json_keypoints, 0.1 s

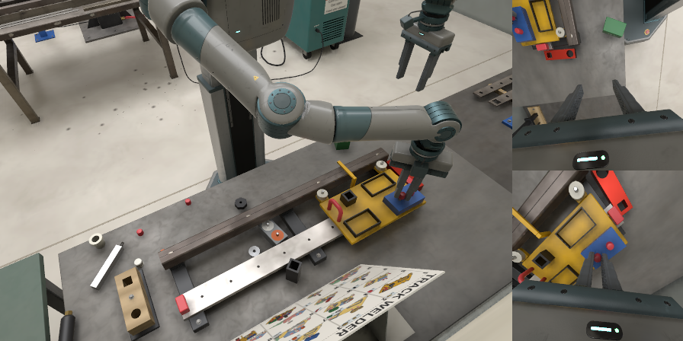R 660 137 109, 0 1 -100, 78 62 0, 17. L 423 362 258, 0 0 -100, -100 3 0, 69. Base. Camera 926 -448 835, -58 30 -76, 51 86 -5
{"right": {"points": [660.2, 135.6, 229.3, 645.7, 125.1, 109.2, 674.5, 148.0, 109.4]}, "left": {"points": [423.3, 361.4, 378.0, 379.2, 363.2, 258.0, 467.7, 360.2, 258.0]}, "base": [0.0, 0.0, 0.000]}

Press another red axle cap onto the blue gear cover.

{"right": {"points": [659.6, 136.1, 222.4, 651.6, 130.8, 102.4, 667.3, 143.2, 102.5]}, "left": {"points": [423.4, 361.1, 378.0, 379.2, 363.2, 258.0, 467.8, 360.1, 258.1]}, "base": [-0.1, -0.1, 0.000]}
